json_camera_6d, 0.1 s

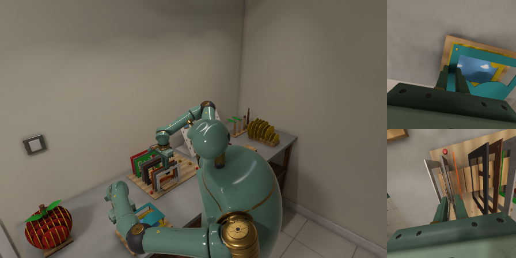R -167 218 1392, 2 90 43, -71 -29 65, 18. L -313 449 1075, 3 89 45, 72 -33 61, 17. Base. Camera 952, -2 -90 -44
{"right": {"position": [-0.167, 0.218, 1.392], "rotation": [-0.708, 0.322, -0.629, -0.706, -0.291, 0.645], "gripper": 0.018}, "left": {"position": [-0.313, 0.449, 1.075], "rotation": [-0.691, -0.305, 0.655, 0.722, -0.328, 0.609], "gripper": 0.017}, "base": [0.000, 0.000, 0.000]}

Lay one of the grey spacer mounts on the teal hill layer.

{"right": {"position": [-0.166, 0.228, 1.398], "rotation": [-0.709, 0.321, -0.629, -0.705, -0.292, 0.646], "gripper": 0.016}, "left": {"position": [-0.313, 0.453, 1.076], "rotation": [-0.690, -0.306, 0.655, 0.723, -0.330, 0.608], "gripper": 0.000}, "base": [0.000, 0.000, 0.000]}
